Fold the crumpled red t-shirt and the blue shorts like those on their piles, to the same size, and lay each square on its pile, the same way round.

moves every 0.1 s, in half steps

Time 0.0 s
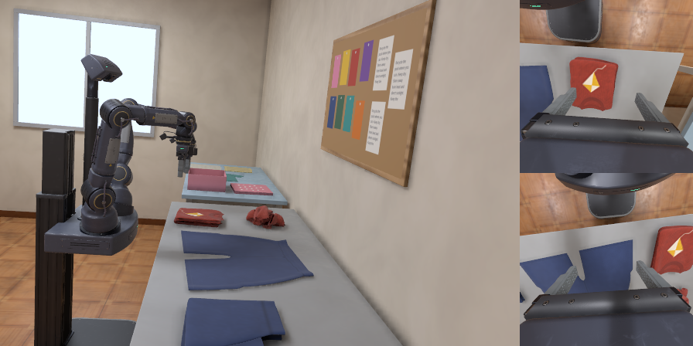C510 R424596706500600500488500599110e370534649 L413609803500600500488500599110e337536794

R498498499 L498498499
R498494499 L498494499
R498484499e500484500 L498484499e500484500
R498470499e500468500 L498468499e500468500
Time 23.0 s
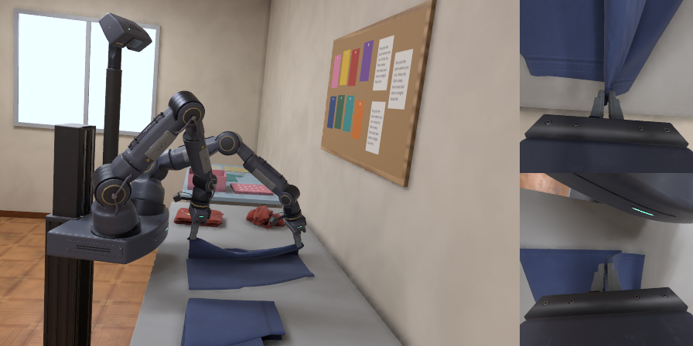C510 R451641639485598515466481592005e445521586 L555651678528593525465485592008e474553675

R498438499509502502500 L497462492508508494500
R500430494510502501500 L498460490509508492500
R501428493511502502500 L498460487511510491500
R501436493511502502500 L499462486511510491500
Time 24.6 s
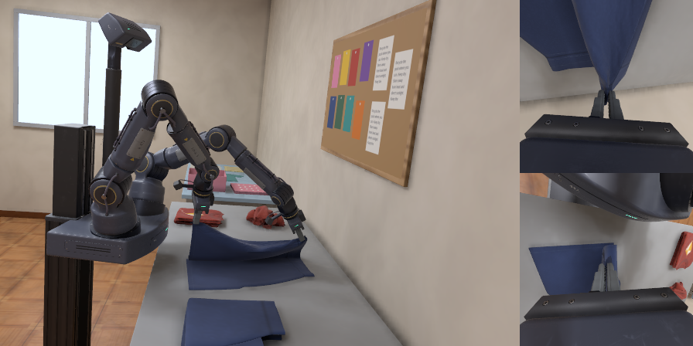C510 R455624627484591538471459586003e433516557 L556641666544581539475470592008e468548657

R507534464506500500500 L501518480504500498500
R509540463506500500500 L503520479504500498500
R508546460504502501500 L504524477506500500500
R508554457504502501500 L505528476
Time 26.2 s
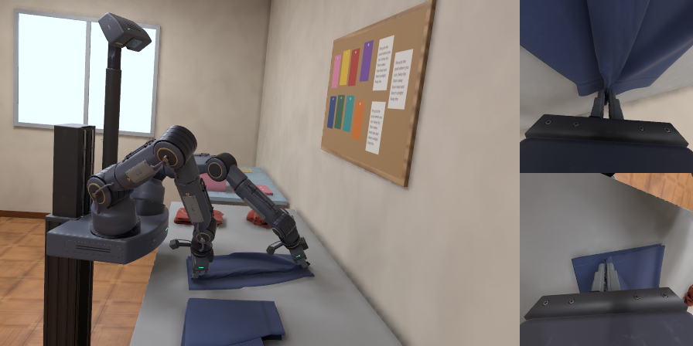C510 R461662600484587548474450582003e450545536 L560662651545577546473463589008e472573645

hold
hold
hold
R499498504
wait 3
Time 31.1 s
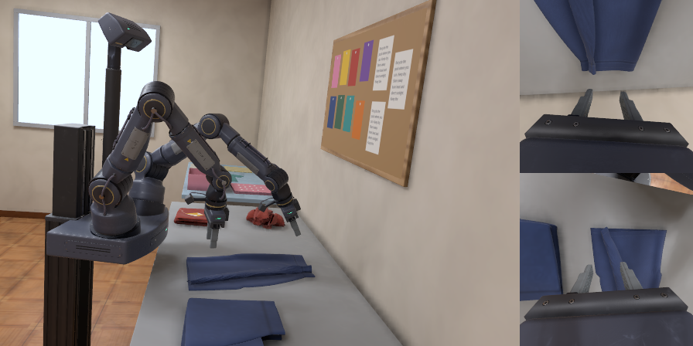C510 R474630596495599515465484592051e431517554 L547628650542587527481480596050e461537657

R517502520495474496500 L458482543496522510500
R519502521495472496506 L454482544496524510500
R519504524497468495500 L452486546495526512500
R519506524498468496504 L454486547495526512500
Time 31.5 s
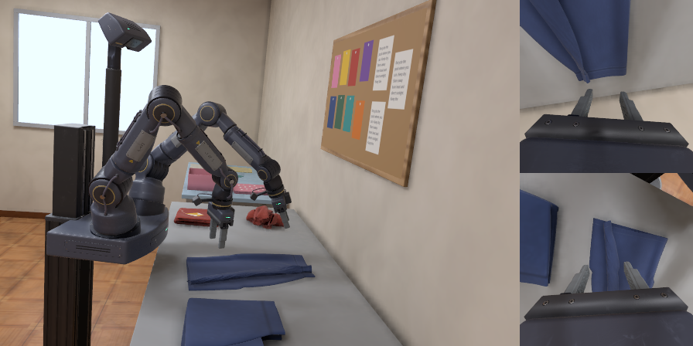C510 R478631600495599512445487583068e437519556 L538625660539590517500482598050e456527670

R519508524495468496500 L455488546495526512500
R519508524495470496504 L456490541495526512500
R517508526497470495500 L455492540495526512500
R519508524497468495504 L456494539495526512500
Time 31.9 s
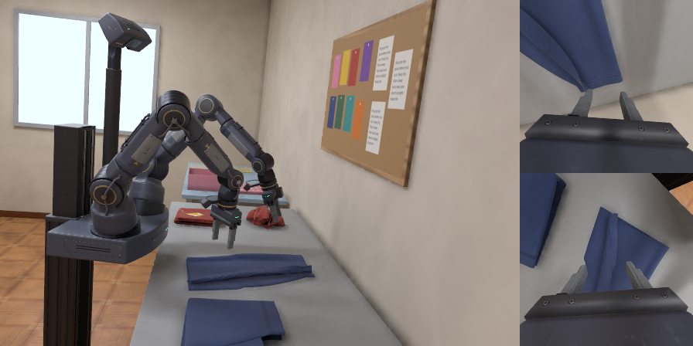C510 R482633605496600508428491569076e442522559 L529623668534594507520486597050e451521685

R519510527495468496500 L457494537495526512500
R519512527495470496505 L457496534497526513500
R519512527497470495500 L458496533498526511500
R516512527498470496504 L460498531496526510500
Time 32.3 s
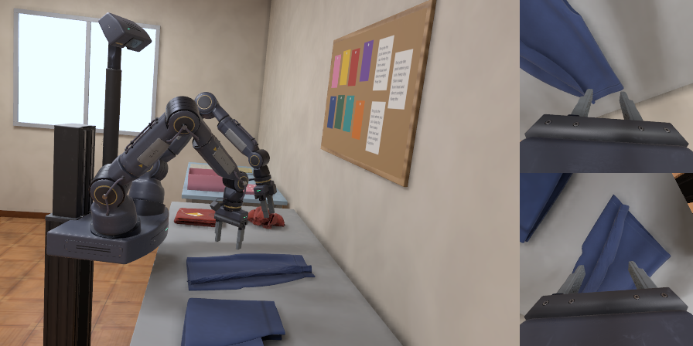C510 R487636611497600504414495551085e448526564 L521622676527596499539490591050e446519697

R516512527497470497500 L461498530495526512500
R518512529495470496504 L461498527495526512500
R518514529497468495500 L462498525495526512500
R518514529497468495504 L462498525497526513500
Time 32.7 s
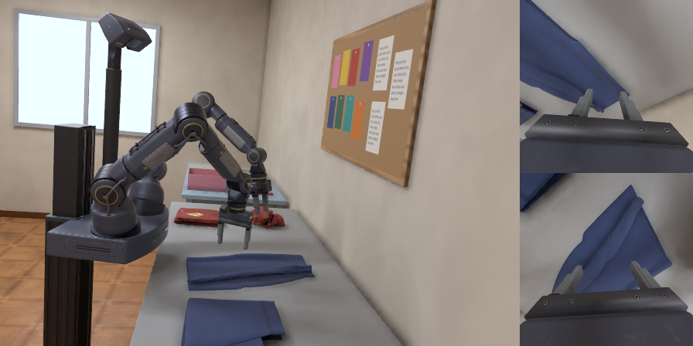C510 R491639617499600501405499530093e454530568 L513622682517598491557497582050e442519707

R516516530497470497500 L463500524499528510500
R515516532498470499503 L466502521502530507500
R517520533501470498500 L466506521506530505500
R517522533501470498503 L467510519507530504497
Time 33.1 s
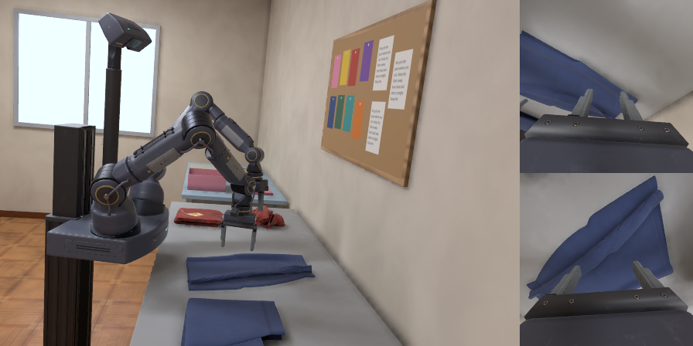C510 R495643624500600500400500508099e459535573 L506623687510599491573499568050e440519711

R514526533500470500500 L469512521507530504500
R514528536500470500504 L469514521506530505500
R515530537501470498500 L470518519507530504500
R514532536501470498503 L471520515507530504500
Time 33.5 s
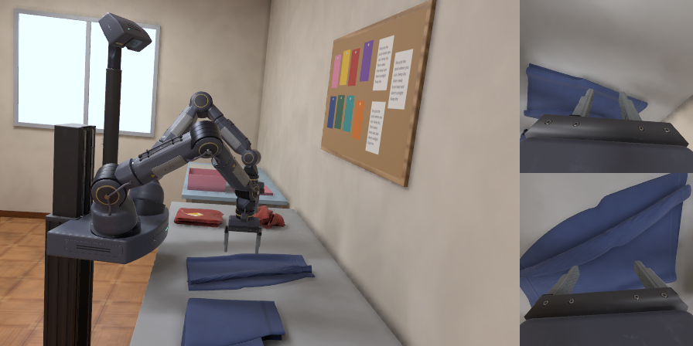C510 R498649632500600500401500486106e464542578 L500627691506600494586498550047e438520714

R513534537500468500500 L471522515507530504500
R514536539500470500500 L473526513506530505500
R513534537500472497500 L475526513507528504500
R511530533500474497504 L478522510507526504497
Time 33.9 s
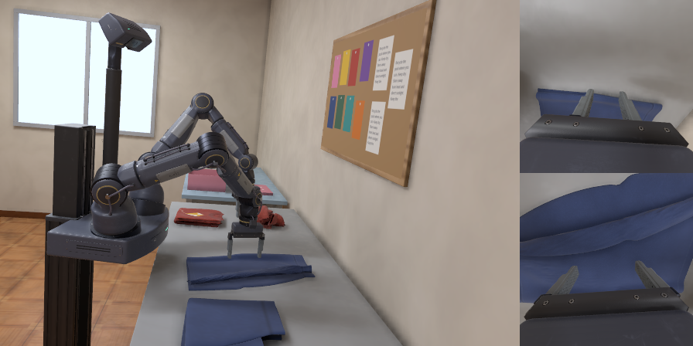C510 R501657640500600500406500465110e469551585 L495633694502600498595499531047e439521715

R507524525501480498500 L482518506505520504500
R506518518500486500500 L487512502503514503500
R502510510500492500500 L492506501502508501500
hold
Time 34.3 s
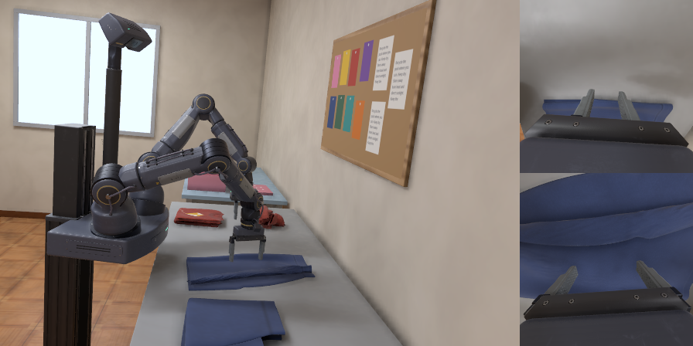C510 R503661643500600500410500456110e471556588 L493635695500600500598500522044e440522715

hold
hold
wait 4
R498498496 L498498496
hold
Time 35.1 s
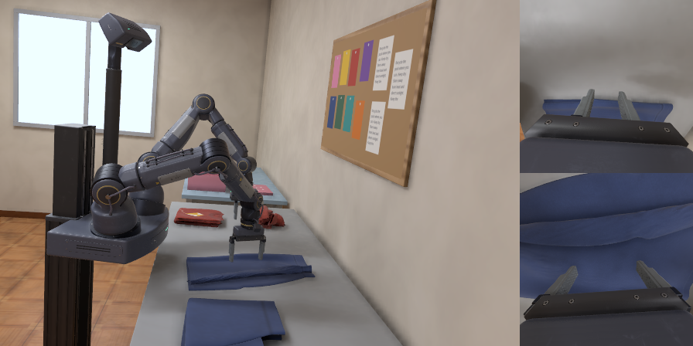C510 R503660643500600500410500456110e471556588 L493635695500600500598500522044e440522715

hold
hold
R500508494
R501520490
R502526489e509524492
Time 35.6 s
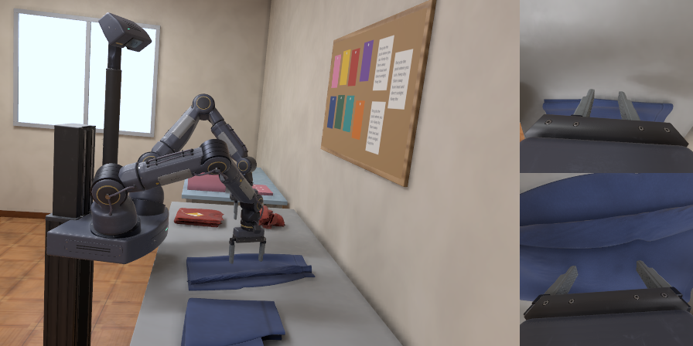C510 R503663642500600500410500456110e471557588 L493635695500600500598500522044e441522715

R504524490
R505522488
R505518485
R507510480
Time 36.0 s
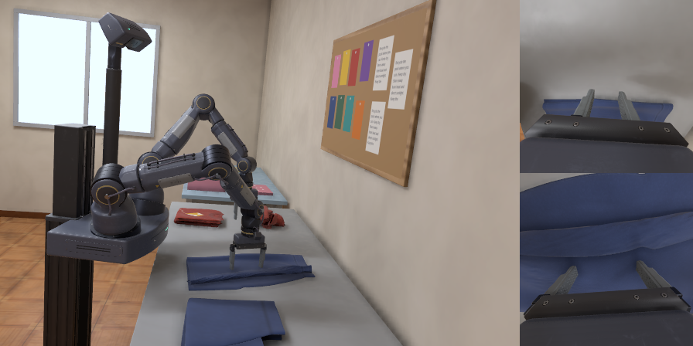C510 R504667640500600500410500456110e473561586 L493635695500600500598500522044e441522715

R510502477
R511498472
R511498472
R509498474
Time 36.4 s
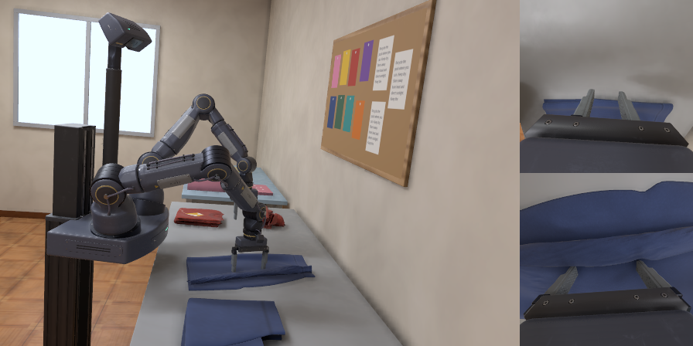C510 R507668635500600500410500456110e473561583 L493635695500600500598500522044e441522715

R509498474
R511498475
R512498474
R511498472
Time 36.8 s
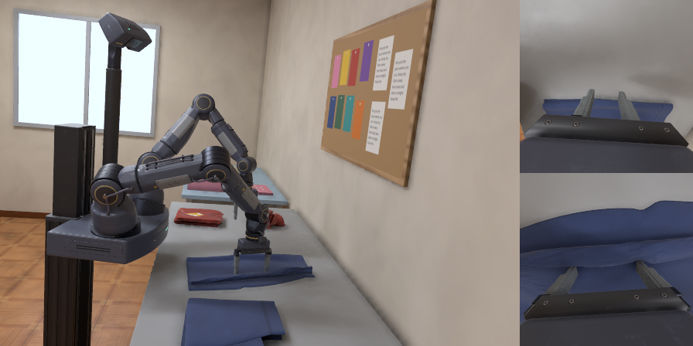C510 R509668630500600500410500456110e473561579 L493635695500600500598500522044e441522715

R509498474
R509498474
R511498475
R506498484
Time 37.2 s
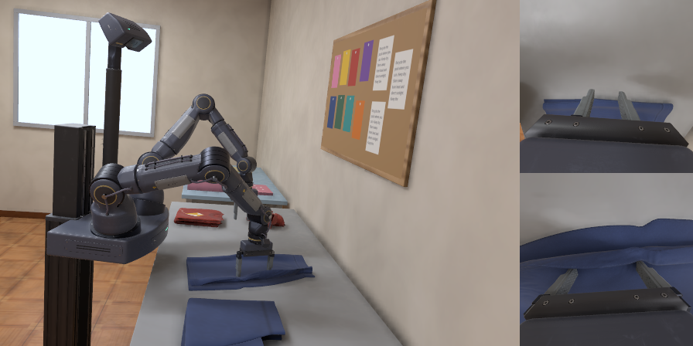C510 R512668624500600500410500456110e473561576 L493635695500600500598500522044e441522715

hold
L498498499
hold
hold
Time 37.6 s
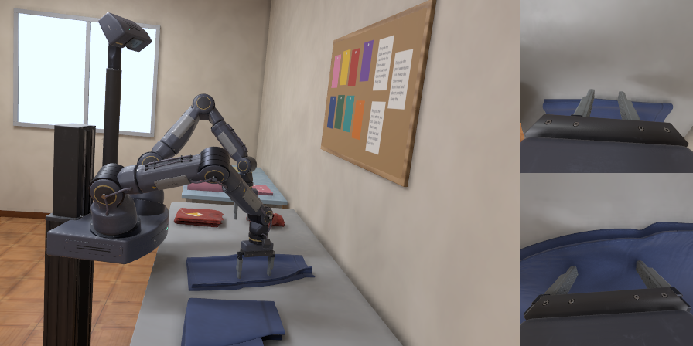C510 R512668624500600500410500456110e473561575 L493635695500600500598500522044e441522715

hold
hold
R502498491
R506498481
R511498472
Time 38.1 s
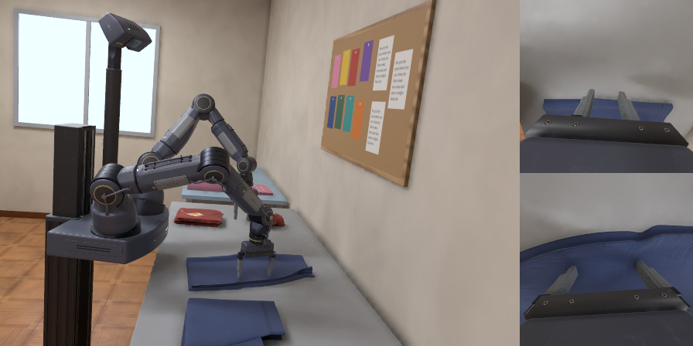C510 R513668622500600500410500456110e473561574 L493635694500600500598500522044e441522715

R512500471
R512498471
R511494472
R510478477
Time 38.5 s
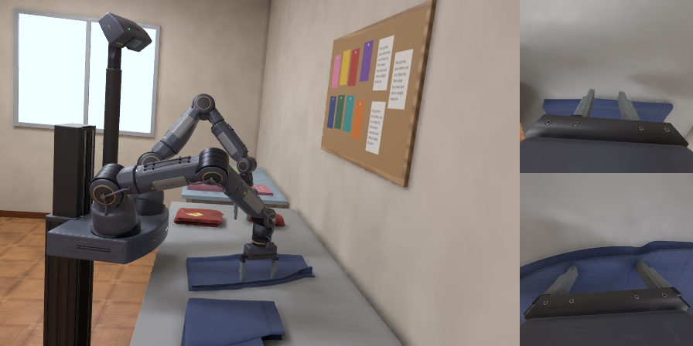C510 R516667616500600500410500456110e472561571 L493635694500600500598500522044e441522715

R506466484500502500495
R502460489500506500500
R495462493500510500491
R491464495500514500500
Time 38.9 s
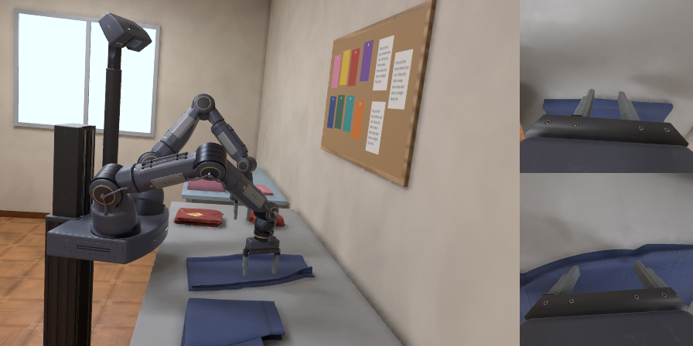C510 R516660614500600500408500460101e470557568 L493635694500600500598500522044e441522715

R485464495500516500495
R480464493500514500500
R477464493500514500496
R474468496500514500500
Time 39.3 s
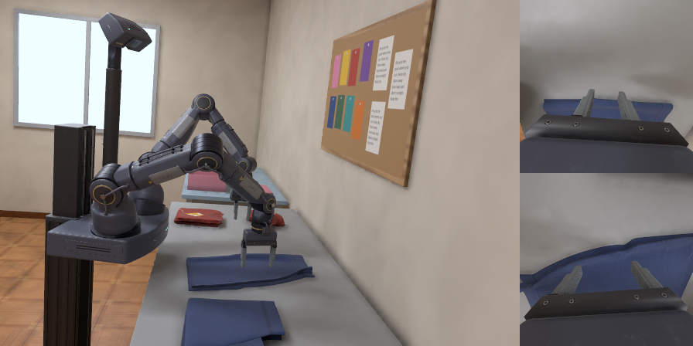C510 R513653613500600500405500470092e467550567 L493635694500600500598500522044e441522715

R474472496500512500500
R477476496500508500500
R481482497500506500500
R489490498500504500500
